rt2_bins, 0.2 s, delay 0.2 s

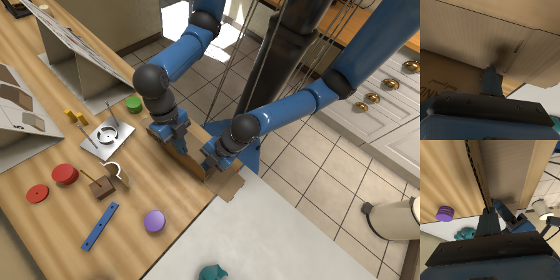R 449 4 112, 0 42 -91, -100 1 0, 2. L 425 75 30, 42 -19 -89, 1 98 -21, 0. Base. Camera 630 183 634, -44 -23 -87, -65 75 13

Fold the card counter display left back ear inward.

0 128 128 128 128 128 128 255 126 146 128 113 142 123 255 128 128 128
